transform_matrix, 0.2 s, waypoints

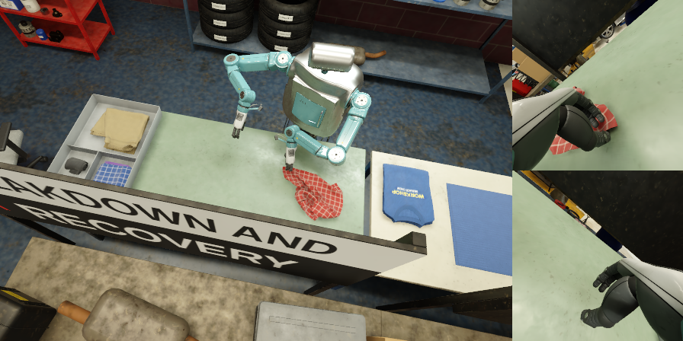R 478 -240 153, 5 1 -100, 99 16 5, 47, tips 15 16 124, 21 78 126, 4 78 125. L 425 75 30, 5 3 -100, -75 -66 -5, 19, tips 15 -30 124, 21 -64 125, 4 -64 125. Base. Camera 1263 366 1585, -40 -24 -89, -59 81 5
right matrix: -0.165 0.985 0.048 0.478 0.986 0.164 0.006 -0.240 -0.002 0.048 -0.999 0.153; gripper: 0.047; thumb: 0.015 0.016 0.124; index: 0.021 0.078 0.126; middle: 0.004 0.078 0.125
left matrix: 0.657 -0.753 0.046 0.425 -0.754 -0.656 0.028 0.075 0.009 -0.053 -0.999 0.030; gripper: 0.019; thumb: 0.015 -0.030 0.124; index: 0.021 -0.064 0.125; middle: 0.004 -0.064 0.125
base: 0.000 0.000 0.000

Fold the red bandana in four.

right matrix: -0.164 0.985 0.048 0.478 0.986 0.164 0.006 -0.240 -0.002 0.048 -0.999 0.153
left matrix: 0.652 -0.757 0.043 0.423 -0.758 -0.652 0.023 0.073 0.011 -0.048 -0.999 0.045; gripper: 0.024; thumb: 0.015 -0.028 0.124; index: 0.021 -0.066 0.125; middle: 0.004 -0.066 0.125
